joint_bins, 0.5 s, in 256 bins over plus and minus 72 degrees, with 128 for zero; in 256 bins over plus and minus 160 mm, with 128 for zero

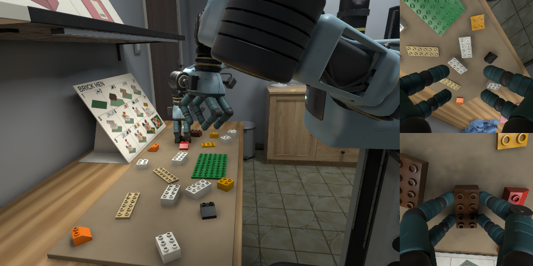R joints 105 35 -118 84 -76 72 125, 537 -192 831, 0 0 -100, -15 99 0, 28, tips 19 -22 131, 19 23 131, -19 23 131, -19 -22 131. L joints 114 44 -94 121 -76 98 -144, 391 145 977, 10 12 -99, -77 64 0, 38, tips 19 27 111, 19 -27 112, -19 -27 112, -19 27 112. Torso joints 601. Base. Camera 285 691 1157, 19 -93 -32, -98 -19 -4

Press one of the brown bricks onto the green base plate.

135 125 132 142 131 132 147 21 128 154 110 128 93 96 128 93 96 128 163 97 111 128 117 90 119 113 145 86 128 128 128 128 128 128 128 128 128 128 128 128 129 128 128 128
